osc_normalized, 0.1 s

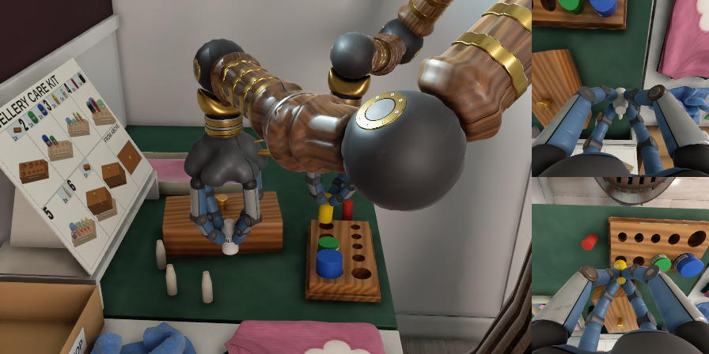R 423 -85 108, 12 0 -99, 70 71 8, 12, tips 0 -15 179, 17 0 179, 0 16 179, -15 0 178. L 599 105 136, -1 0 -100, -71 71 0, 22, tips 0 21 178, 21 0 179, 0 -21 179, -21 0 179. Base. Camera 491 952 652, 5 -90 -44, -100 -5 -1

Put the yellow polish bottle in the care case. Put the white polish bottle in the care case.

[-0.003, 0.001, -0.002, 0.000, 0.000, 0.000, 1.00, 0.000, 0.000, 0.000, 0.000, 0.000, 0.000, 0.000, 0.000, 0.000, 0.000, 0.000, 0.000, 0.000, 0.000, 0.000, 0.000, 0.000, 0.000, 0.92, 0.000, 0.000, 0.000, 0.000, 0.000, 0.000, 0.000, 0.000, 0.000, 0.000, 0.000, 0.000, 0.000, 0.000, 0.000]
